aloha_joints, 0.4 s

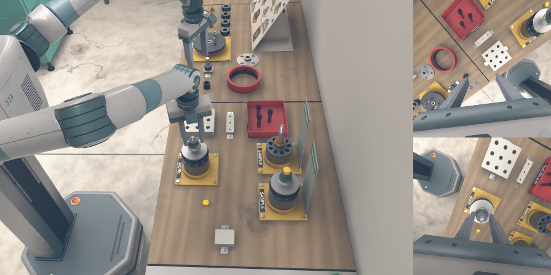R joints 115 10 -122 86 -62 66 139, 639 -14 172, 0 0 -100, 97 26 0, 42. L joints 113 45 -107 93 -74 89 15, 638 305 251, 0 0 -100, -51 -86 0, 80. Torso joints 727. Base. Camera 783 -798 1094, -8 65 -76, 100 5 -6
[1.977, 0.786, -1.875, 1.622, -1.293, 1.546, 0.255, 0.63, 1.999, 0.170, -2.134, 1.507, -1.084, 1.155, 2.421, 0.33, 0.727, 0.000, 0.000, 0.000]

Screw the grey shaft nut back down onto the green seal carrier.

[1.976, 0.786, -1.876, 1.622, -1.293, 1.545, 0.255, 0.63, 1.962, 0.192, -2.072, 1.508, -1.139, 1.202, 1.955, 0.33, 0.728, 0.000, 0.000, 0.000]
